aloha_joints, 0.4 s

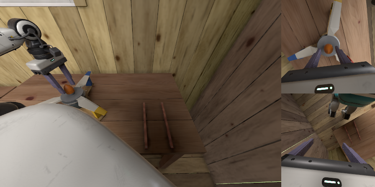R joints 155 25 -126 80 -35 102 -138, 404 -175 408, 0 0 -100, 0 100 0, 128. L joints 87 119 -75 108 -84 101 -73, 201 593 148, 0 0 -100, -89 -45 0, 63. Torso joints 307. Base. Head 37 45. Camera 135 49 479, 56 43 -71, 60 -80 0
[1.515, 2.082, -1.301, 1.888, -1.471, 1.771, -1.281, 0.49, 2.713, 0.442, -2.196, 1.400, -0.615, 1.782, -2.414, 1.00, 0.307, 0.000, 0.000, 0.000, 0.648, 0.786]

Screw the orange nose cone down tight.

[1.183, 1.970, -0.955, 1.805, -1.368, 1.784, -1.198, 0.49, 2.712, 0.441, -2.196, 1.400, -0.615, 1.781, -2.414, 1.00, 0.308, 0.000, 0.000, 0.000, 0.648, 0.786]
